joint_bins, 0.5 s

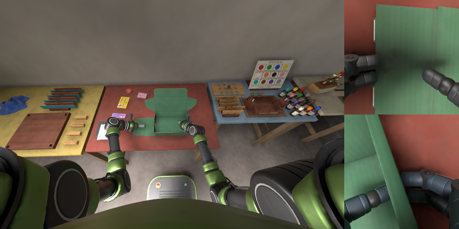R joints -11 -7 93 33 -41 85, 557 -126 16, 60 -17 -78, -26 -97 1, 3, tips 0 -12 127, 12 6 129, -12 11 129. L joints 20 2 85 53 -90 58, 530 250 11, 38 -16 -91, -6 -99 15, 49, tips 0 33 129, 12 -32 130, -12 -36 130. Torso joints 670. Base. Camera 100 -1 881, 52 -1 -85, -2 -100 0

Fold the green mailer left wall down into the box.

128 128 128 128 128 128 0 128 128 128 128 128 128 128 128 128 147 145 103 169 85 117 72 128 128 128 128 128 128 128 131 128 128 128 128 128
